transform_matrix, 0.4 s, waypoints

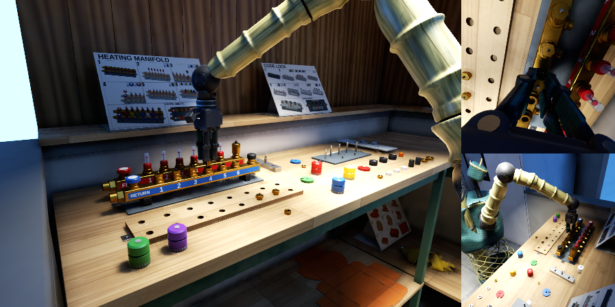R 678 -551 1003, 0 0 -100, 62 -79 0, 17. Base. Camera 555 282 1218, 6 -97 -25, -100 -6 0
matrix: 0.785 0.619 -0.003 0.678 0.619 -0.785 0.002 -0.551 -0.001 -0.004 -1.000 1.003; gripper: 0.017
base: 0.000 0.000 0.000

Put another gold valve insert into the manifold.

matrix: 0.785 0.619 -0.004 0.678 0.619 -0.785 0.002 -0.552 -0.002 -0.004 -1.000 0.999; gripper: 0.000
